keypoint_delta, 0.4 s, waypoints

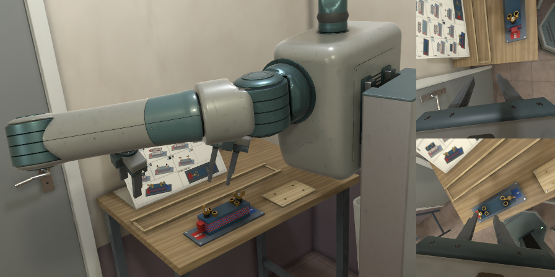R -30 683 1354, -27 96 6, 96 28 -5, 46. L -289 634 1270, -15 88 45, 56 45 -70, 66. Base. Camera 864, -4 37 93, 100 9 0

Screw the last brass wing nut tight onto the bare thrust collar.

R545477506470479507463497508 L500500500500500500500500500 B500500500
